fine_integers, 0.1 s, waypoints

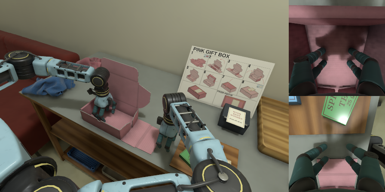R 482 -303 35, 0 -3 -100, -100 1 0, 45, tips 19 -31 131, 19 30 131, -19 30 131, -19 -31 131. L 485 29 22, 0 0 -100, 100 -1 0, 53, tips 19 35 131, 19 -34 131, -19 -35 131, -19 35 131. Base. Camera 63 -389 614, 70 34 -63, 48 -88 5
48224,-30289,3453,21922,-22151,300,4488,1873,-3072,13091,1857,3035,13091,-1857,3041,13133,-1857,-3064,13092,48514,2939,2218,-22327,-22083,-89,5307,1853,3484,13120,1857,-3443,13088,-1857,-3467,13116,-1857,3478,13104,0,0,0

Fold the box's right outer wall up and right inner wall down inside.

48133,-30280,2549,21977,-22227,255,4512,1873,-3045,13097,1857,3114,13095,-1857,3076,13138,-1857,-3108,13121,48508,2897,1189,-22200,-22215,-61,5303,1853,3503,13121,1857,-3478,13090,-1857,-3503,13118,-1857,3479,13108,20,6,4
